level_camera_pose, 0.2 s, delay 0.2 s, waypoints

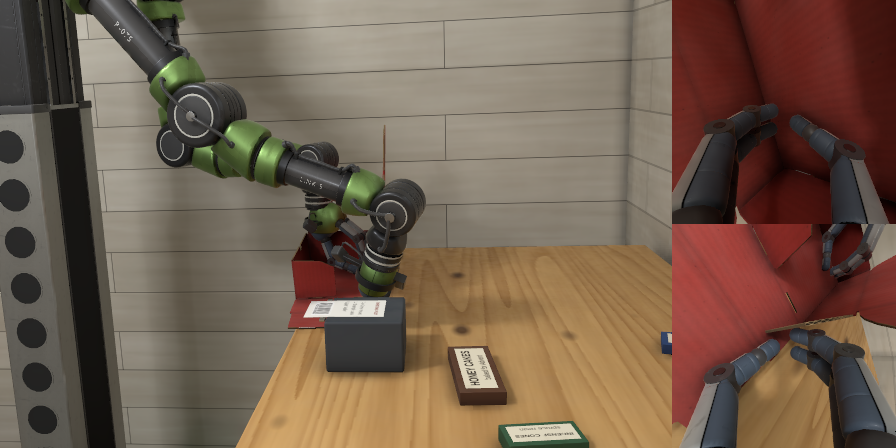R 56 381 1254, 0 60 80, 44 -72 54, 11, tips 0 -13 144, 12 15 146, -12 14 146. L 31 381 1492, 56 76 -34, -65 65 39, 13, tips 0 15 145, 12 -15 146, -12 -14 146. Base. Camera 1187, -1 19 98, 100 4 0
R514595564500560580544428554011t500500500i500500500m500500500 L508595623556576466435565539013t500500500i500500500m500500500 B500500500

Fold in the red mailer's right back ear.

R513596563500560580543428554018t500492502 L507597623555577466435564540038t500526504
